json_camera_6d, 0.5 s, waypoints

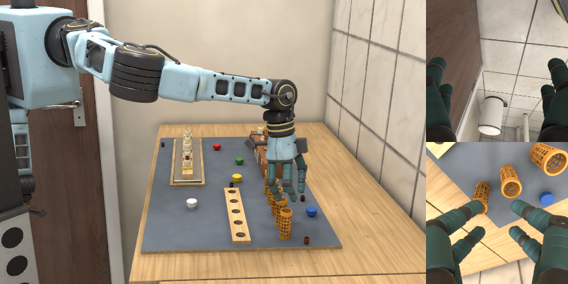R 171 110 1029, 17 95 25, 50 -30 81, 30, tips 19 -23 131, 19 23 131, -19 23 131, -19 -23 131. L -713 334 1664, -29 85 43, 7 47 -88, 112, tips 19 66 131, 19 -66 131, -19 -66 131, -19 66 131. Base. Camera 1463, 0 -94 -34
{"right": {"position": [0.171, 0.110, 1.029], "rotation": [-0.848, 0.011, 0.530, 0.503, -0.297, 0.812], "gripper": 0.030, "thumb": [0.019, -0.023, 0.131], "index": [0.019, 0.023, 0.131], "middle": [-0.019, 0.023, 0.131], "ring": [-0.019, -0.023, 0.131]}, "left": {"position": [-0.713, 0.334, 1.664], "rotation": [0.953, 0.228, 0.198, 0.072, 0.466, -0.882], "gripper": 0.112, "thumb": [0.019, 0.066, 0.131], "index": [0.019, -0.066, 0.131], "middle": [-0.019, -0.066, 0.131], "ring": [-0.019, 0.066, 0.131]}, "base": [0.000, 0.000, 0.000]}

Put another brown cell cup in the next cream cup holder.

{"right": {"position": [0.223, 0.175, 0.990], "rotation": [-0.941, 0.065, 0.333, 0.296, -0.325, 0.898], "gripper": 0.030, "thumb": [0.019, -0.023, 0.131], "index": [0.019, 0.024, 0.131], "middle": [-0.019, 0.023, 0.131], "ring": [-0.019, -0.024, 0.131]}, "left": {"position": [-0.713, 0.334, 1.664], "rotation": [0.954, 0.227, 0.198, 0.072, 0.465, -0.882], "gripper": 0.112, "thumb": [0.019, 0.066, 0.131], "index": [0.019, -0.066, 0.131], "middle": [-0.019, -0.066, 0.131], "ring": [-0.019, 0.066, 0.131]}, "base": [0.000, 0.000, 0.000]}
